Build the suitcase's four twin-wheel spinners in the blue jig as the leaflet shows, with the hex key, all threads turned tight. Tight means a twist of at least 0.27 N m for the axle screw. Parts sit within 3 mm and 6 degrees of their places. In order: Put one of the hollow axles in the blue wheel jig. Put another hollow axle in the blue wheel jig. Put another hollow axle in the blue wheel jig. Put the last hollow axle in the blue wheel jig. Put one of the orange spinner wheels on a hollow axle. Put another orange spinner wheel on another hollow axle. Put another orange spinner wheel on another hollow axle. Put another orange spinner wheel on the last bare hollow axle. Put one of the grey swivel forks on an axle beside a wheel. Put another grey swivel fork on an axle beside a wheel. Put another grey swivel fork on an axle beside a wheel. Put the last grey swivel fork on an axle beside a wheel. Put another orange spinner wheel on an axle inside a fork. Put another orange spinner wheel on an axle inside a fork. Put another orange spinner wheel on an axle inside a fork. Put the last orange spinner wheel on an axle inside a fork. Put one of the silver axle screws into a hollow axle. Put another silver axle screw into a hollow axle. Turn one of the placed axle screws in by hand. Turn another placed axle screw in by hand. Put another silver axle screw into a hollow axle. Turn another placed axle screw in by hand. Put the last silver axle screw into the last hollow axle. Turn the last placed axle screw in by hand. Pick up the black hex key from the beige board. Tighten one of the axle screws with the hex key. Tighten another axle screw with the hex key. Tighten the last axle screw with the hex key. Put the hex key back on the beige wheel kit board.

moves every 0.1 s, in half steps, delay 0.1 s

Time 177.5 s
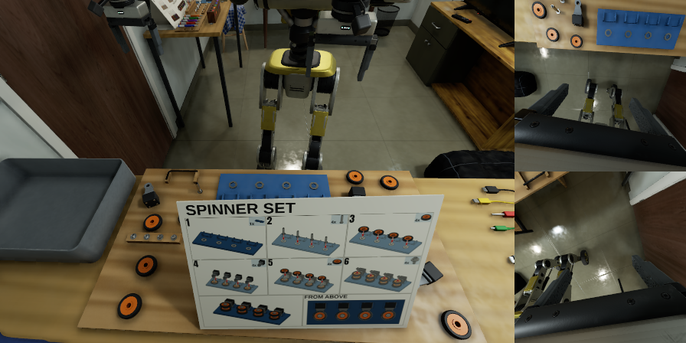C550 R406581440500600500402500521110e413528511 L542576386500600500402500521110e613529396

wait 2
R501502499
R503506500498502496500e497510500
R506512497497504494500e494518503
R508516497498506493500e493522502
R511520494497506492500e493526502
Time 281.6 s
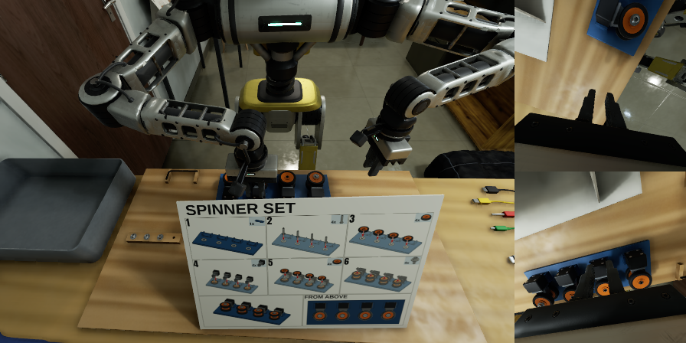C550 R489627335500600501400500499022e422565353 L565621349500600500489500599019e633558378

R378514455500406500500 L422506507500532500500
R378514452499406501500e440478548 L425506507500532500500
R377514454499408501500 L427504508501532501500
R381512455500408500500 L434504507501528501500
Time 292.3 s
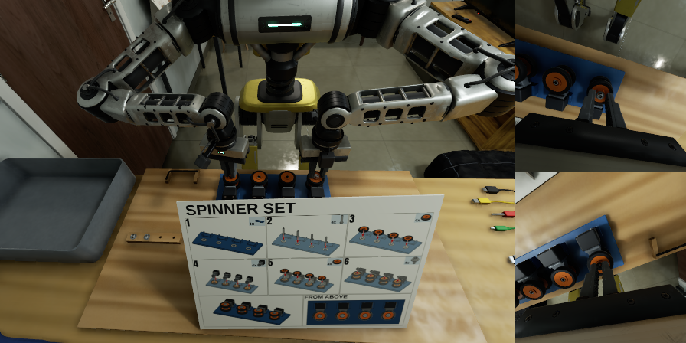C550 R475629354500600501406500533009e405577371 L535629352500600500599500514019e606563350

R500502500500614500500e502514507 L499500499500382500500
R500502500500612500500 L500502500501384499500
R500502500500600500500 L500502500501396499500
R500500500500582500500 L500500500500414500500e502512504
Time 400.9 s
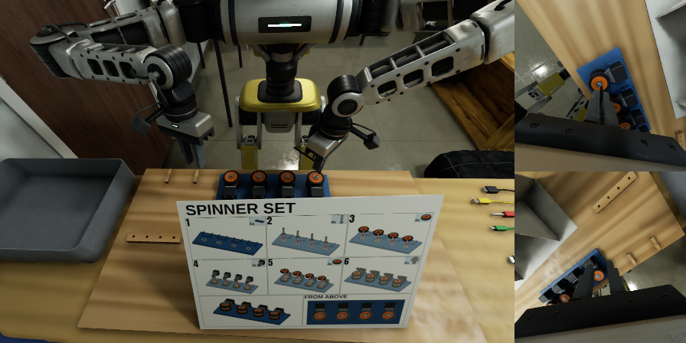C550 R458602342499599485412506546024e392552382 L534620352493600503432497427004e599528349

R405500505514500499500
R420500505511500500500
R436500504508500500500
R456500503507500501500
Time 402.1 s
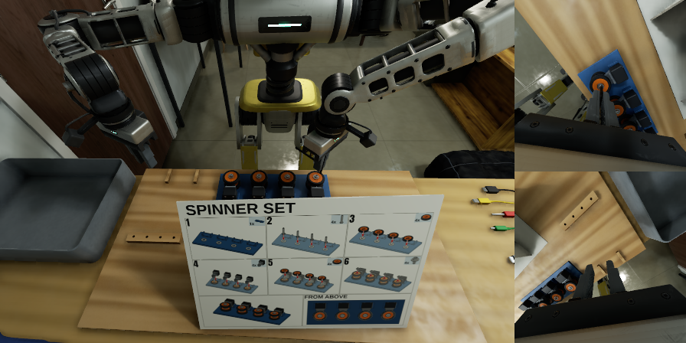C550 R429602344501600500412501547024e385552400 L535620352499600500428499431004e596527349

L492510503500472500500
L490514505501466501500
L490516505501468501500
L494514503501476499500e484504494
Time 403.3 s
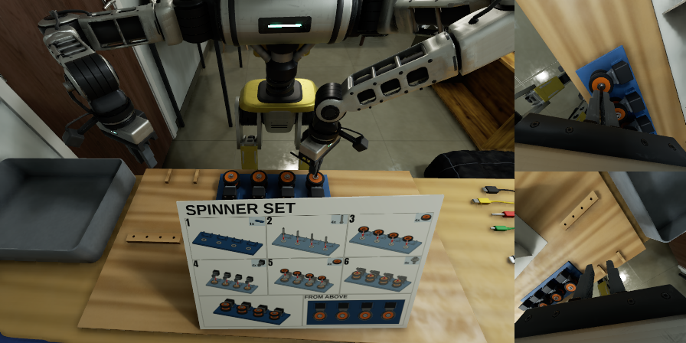C550 R429602344501600500412501547024e385552400 L533626353500600500431500428004e592530346

hold
L503502503501538501500
L504504504501578501500e501494501
L507504504500594500500
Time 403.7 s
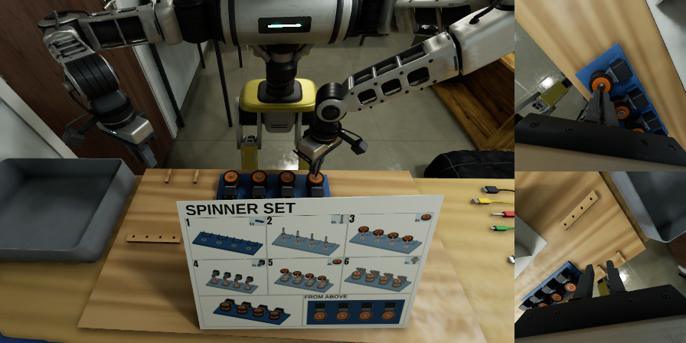C550 R429602344501600500412501547024e385552400 L533626354500600500418500442004e593530346

L506504503500590500500
L504504501500560500500
hold
hold
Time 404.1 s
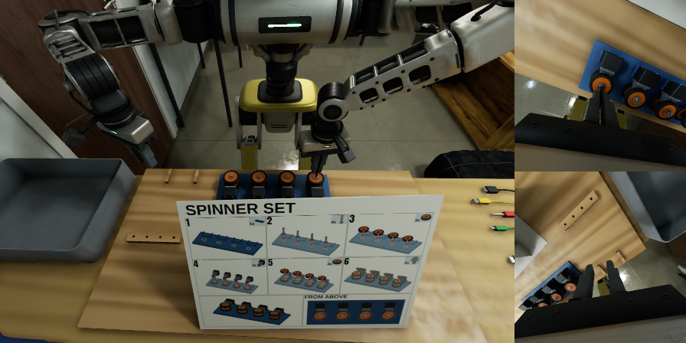C550 R429602344501600500412501547024e385552400 L534626354500600501401500488004e593529346

hold
L500504500500504503500
hold
hold
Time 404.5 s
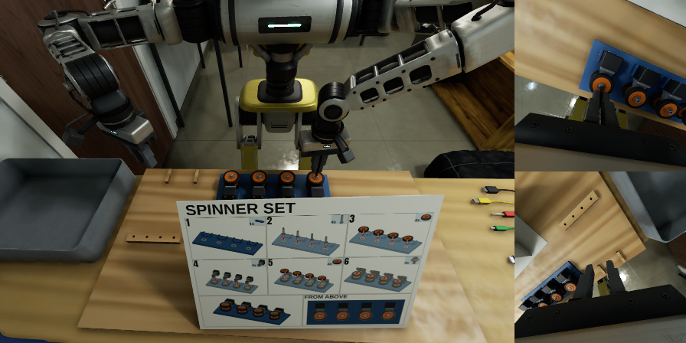C550 R429602344501600500412501547024e385552400 L534626354500600501401500489004e593529346

hold
L497504500500488500500
L496504499500474500500
L496504499500456500500e494502497
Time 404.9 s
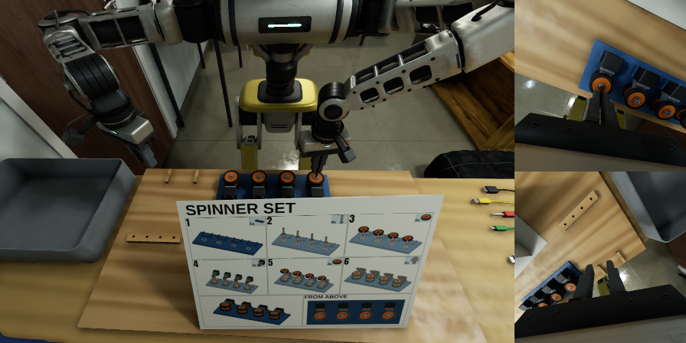C550 R429602344501600500412501547024e385552400 L534626354500600500401500483004e593529346

L494504497501442501500
L494502497501438501500
L494502497500444500500
L497500500500472500500
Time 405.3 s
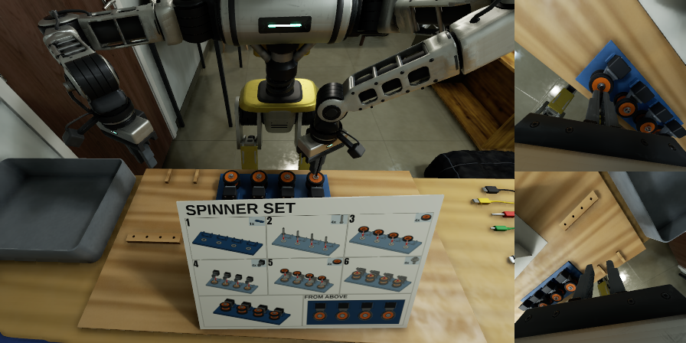C550 R429602344501600500412501547024e385552400 L533626354500600500415500447004e593530346

L500496500500500500500
L500488500501510501500
L497478500
L480474498500500500500e483482501
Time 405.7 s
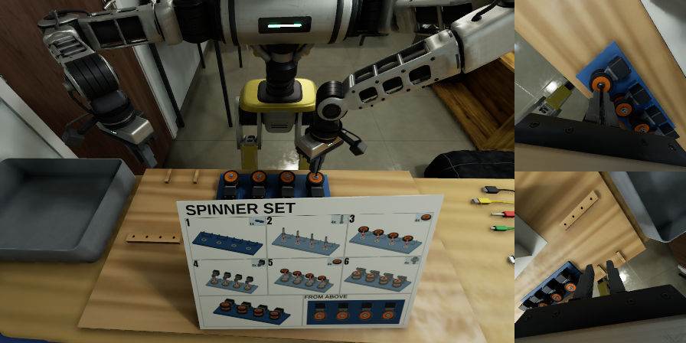C550 R429602344501600500412501547024e385552400 L533625354500600501417500444004e593530346

L459476497500496500500e463482493
L438486497500494500500e440492485
L426496494500494500500
L436500495500494500500
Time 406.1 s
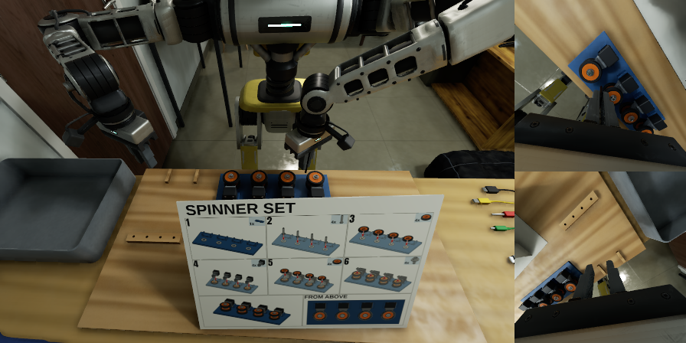C550 R429602344501600500412500547024e385552400 L523620353500600501419500442004e586527345

L453500498
L474498498499498501500
hold
hold
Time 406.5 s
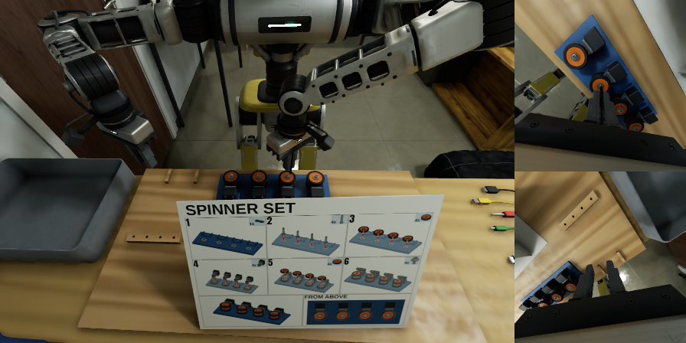C550 R429602344501600500412501547024e385552400 L515620352500600500420500440004e576528343

hold
hold
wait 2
L499504501500488500500
L496508502499472499500
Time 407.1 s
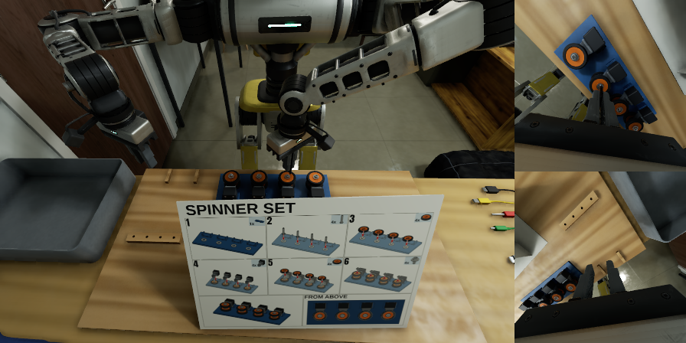C550 R429602344501600500412501547024e385552400 L515620352500600500420500440004e576528343

L492510503500452497500
L490512505500440497500
L492516506499444499500
L494516503499456499500
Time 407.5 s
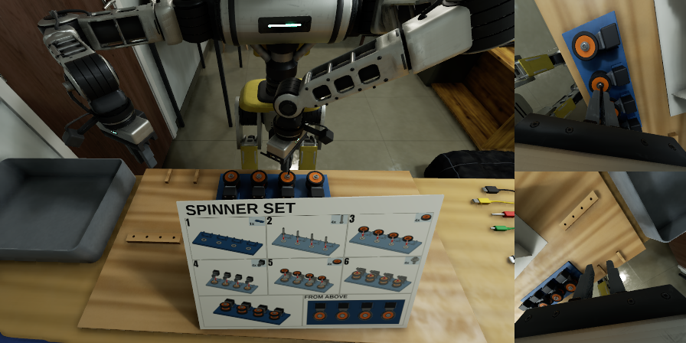C550 R429602344501600500412501547024e385552400 L513622353501600500447501415004e573529342

L497514500499478499500e484500499
L500512500499500499500
L500508503500520500500
L500506503500532500500
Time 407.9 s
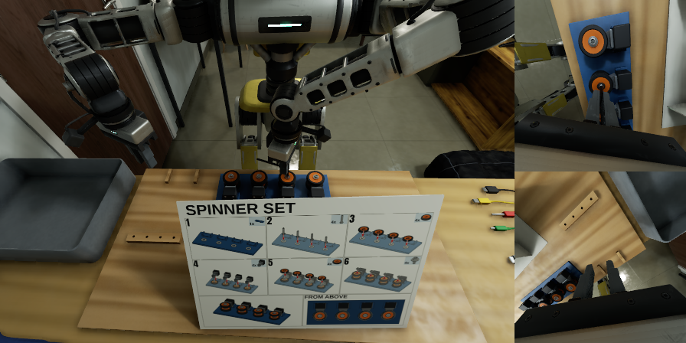C550 R429602344501600500412501547024e385552400 L513625353502600499459500409004e570529342

L501504501500532500500
L501502501500526500500
L501502501500514500500
hold
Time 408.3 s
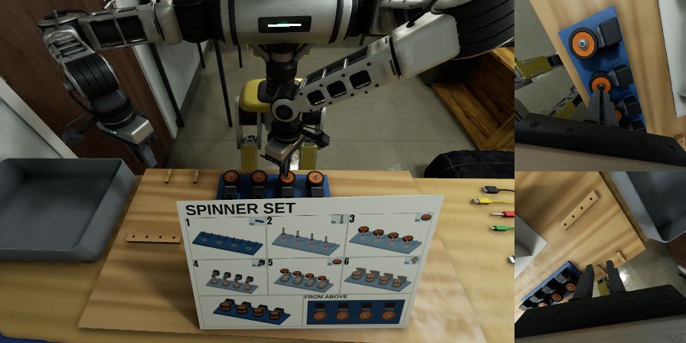C550 R429602344501600500412501547024e385552400 L513626354502600499439500421004e570530342

hold
L503502503500540500500
L504504504500578500500
L507504504500594500500e506500500
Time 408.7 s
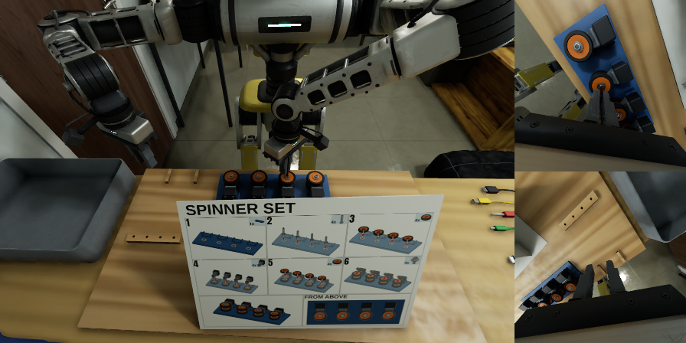C550 R429602344501600500412501547024e385552400 L513626354501600498425500434004e570530342

L507504501500590500500e504498501
L504504501499560501500
hold
hold
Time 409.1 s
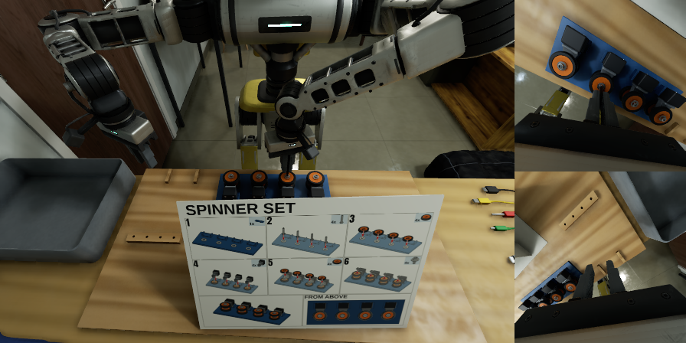C550 R429602344501600500412501547024e385552400 L514626355500600498403500477004e572530342

L500504497500504500500
hold
hold
L499504499497490500500
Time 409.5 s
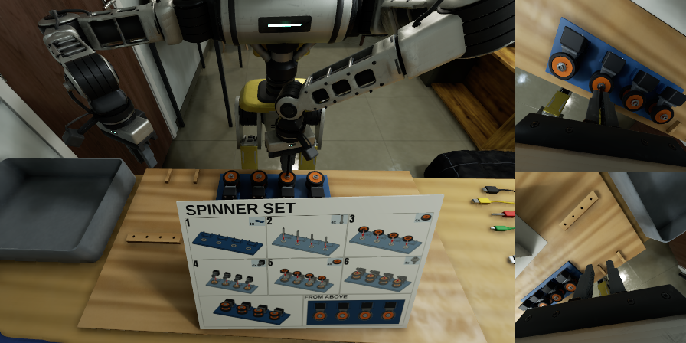C550 R429602344501600500412501547024e385552400 L514626355500600499402500478004e572530342

L497504497497474500500
L497504497500456500500
L496504496501442501500
L496504496500436500500
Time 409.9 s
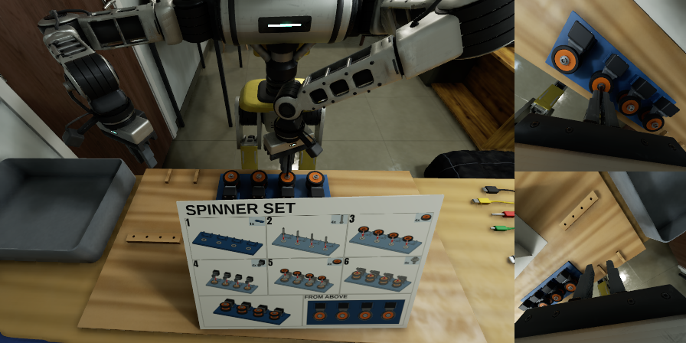C550 R429602344501600500412501547024e385552400 L514626355501600498410500457004e571530342

L496502496500444500500e492498500
L499500499500472500500
L500496500500500500500
L500488500500508500500
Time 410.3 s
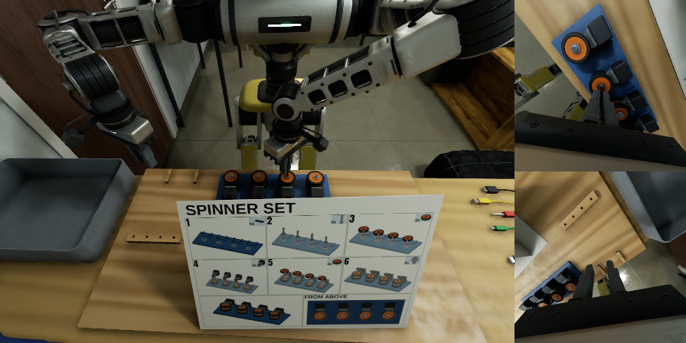C550 R429602344501600500412501547024e385552400 L513626354501600498426500433004e570530342

L497478500500506500500
L482474499500504500500
L460476496500504500500
L439486495500506500500
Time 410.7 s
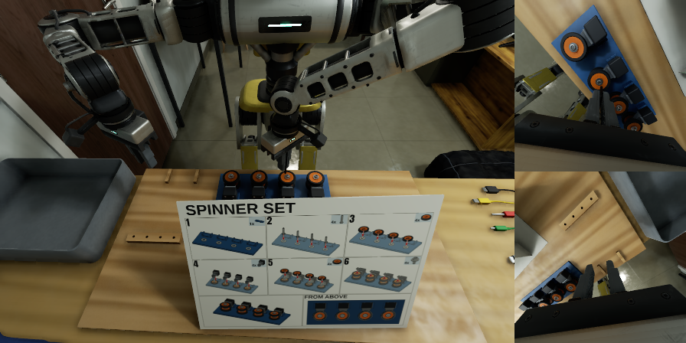C550 R429602344501600500412501547024e385552400 L511621354501600498423500436004e571528342

L428496496500506500500
L435500497500506500500
L452500496
L476498497
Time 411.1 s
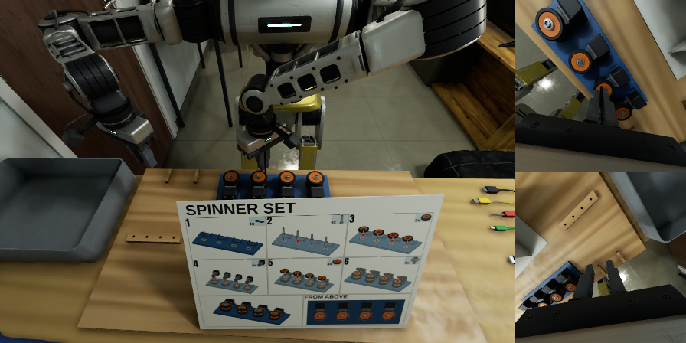C550 R429602344501600500412501547024e385552400 L497620353502600498420500439004e559530342

hold
L500500500
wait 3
L500500500
hold
hold
L497502500500484500500
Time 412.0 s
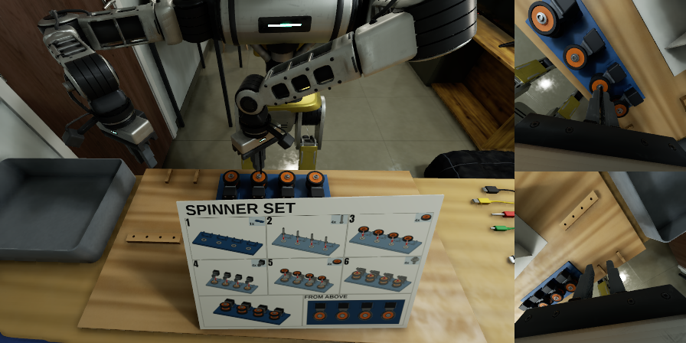C550 R429602344501600500412501547024e385552400 L495620353501600498420500440004e557531342

L494506503500464500500e485494505
L492510503500440500500
L489512503501424499500
L490514502501428499500
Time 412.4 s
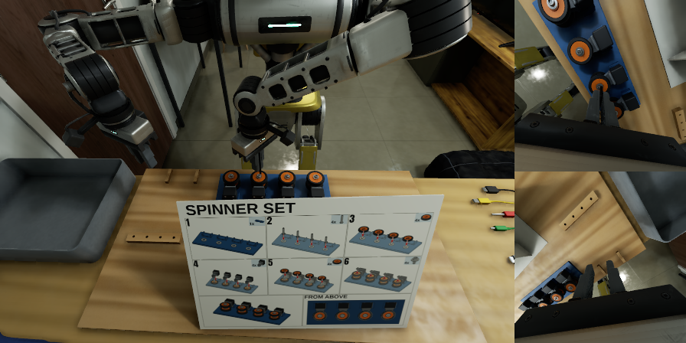C550 R429602344501600500412501547024e385552400 L494621353502600498438500422004e555530343

L493514502500442500500
L496514502500468500500
L499514501500494500500
L500510503500518500500
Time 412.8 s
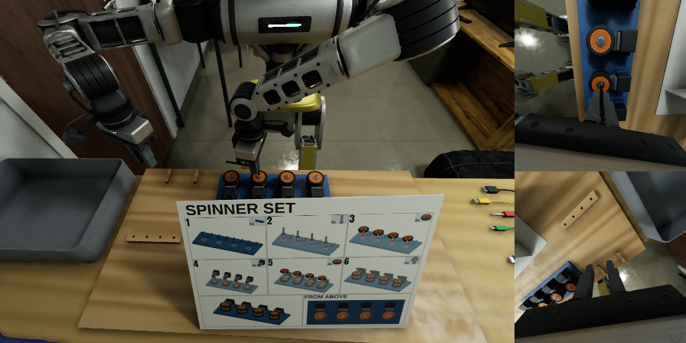C550 R429602344501600500412501547024e385552400 L492624354503600500475501403004e552531343

L500506503500532500500
L500504503500534500500
L501502501500526500500
L501500501499514501500
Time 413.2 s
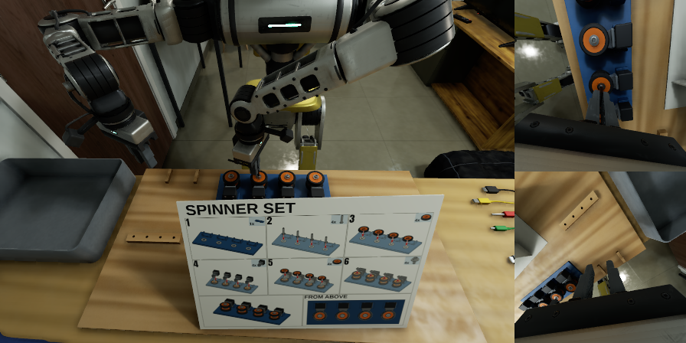C550 R429602344501600500412501547024e385552400 L492626354503600499458501409004e551533343

hold
hold
hold
L501502501500538500500
